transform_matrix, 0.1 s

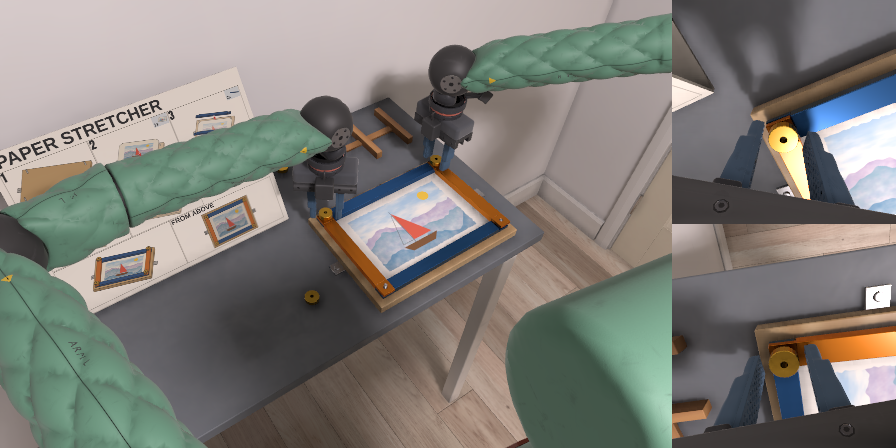R 733 -338 848, 0 0 -100, -98 -19 0, 38. L 704 -70 849, 0 0 -100, -51 -86 0, 36. Base. Camera 70 242 1640, 57 -30 -76, -46 -89 1
right matrix: 0.190 -0.982 0.001 0.733 -0.982 -0.190 0.000 -0.338 0.000 -0.001 -1.000 0.848; gripper: 0.038
left matrix: 0.862 -0.507 0.003 0.704 -0.507 -0.862 0.004 -0.070 0.000 -0.005 -1.000 0.849; gripper: 0.036
base: 0.000 0.000 0.000

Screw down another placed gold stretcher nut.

right matrix: 0.189 -0.982 0.001 0.733 -0.982 -0.189 0.001 -0.338 -0.001 -0.001 -1.000 0.848
left matrix: 0.861 -0.509 0.002 0.704 -0.509 -0.861 0.004 -0.071 0.000 -0.004 -1.000 0.849; gripper: 0.042
